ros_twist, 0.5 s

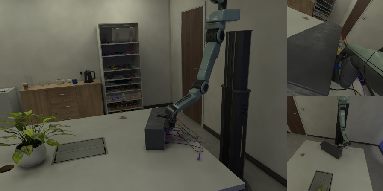R 504 106 865, 11 -12 -99, -43 -90 6, 4, tips 16 41 127, 24 74 132, 8 54 76, -13 52 67. Base. Camera 928 1598 1574, -16 -95 -26, -98 18 -5

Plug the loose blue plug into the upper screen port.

twist: {linear: {x: 0.004, y: -0.001, z: 0.000}, angular: {x: 0.01, y: -0.03, z: -0.02}}
gripper: {position: 0.000}
thumb: {thumb_x: 0.003, thumb_y: 0.001, thumb_z: -0.001}
index: {index_x: 0.000, index_y: 0.000, index_z: 0.000}
middle: {middle_x: 0.000, middle_y: 0.000, middle_z: 0.000}
ring: {ring_x: 0.000, ring_y: 0.000, ring_z: 0.000}
cmd_vel: {linear: {x: 0.000, y: 0.000}, angular: {z: 0.000}}
